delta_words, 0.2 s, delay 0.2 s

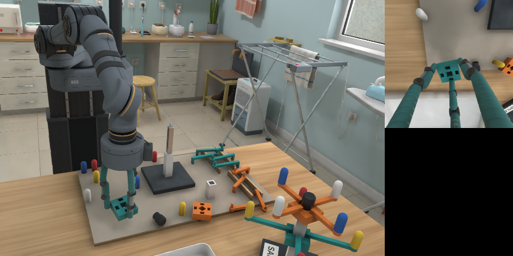R -133 555 677, -1 100 3, 40 -3 92, 64. Base. Camera 1467, 4 43 90, 100 -9 0

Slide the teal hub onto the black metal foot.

R left 7 up 15 away 18 tipaway 1 close 7
